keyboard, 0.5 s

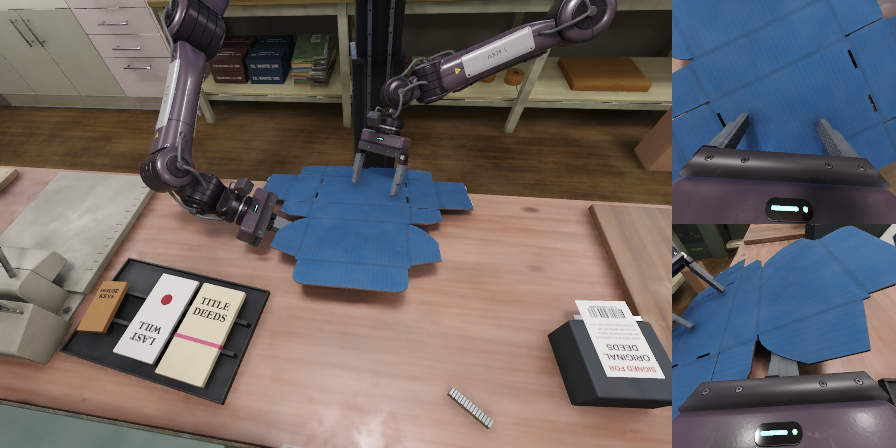R -114 552 391, 85 52 -14, -17 0 -99, 0. L 56 567 542, -26 78 -57, -79 16 59, 99. Base. Camera 1390, -5 80 60, 100 7 0

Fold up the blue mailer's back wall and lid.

R> d2 r1 w1 l1 L> a1 f8 s5 i19 l3
